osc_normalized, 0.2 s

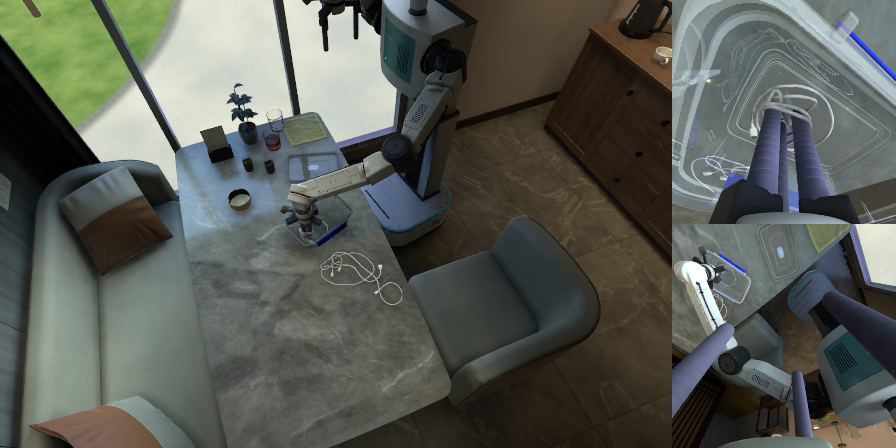R 427 37 1432, 0 0 -100, 0 -100 0, 116. L 730 254 779, 0 0 -100, -57 -82 0, 17. Camera 1035 1133 2218, -25 -49 -84, -86 51 -5

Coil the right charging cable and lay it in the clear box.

[0.001, -0.003, 0.000, 0.000, 0.000, 0.000, -1.00, 0.002, 0.000, 0.011, 0.000, 0.003, 0.019, 0.79]
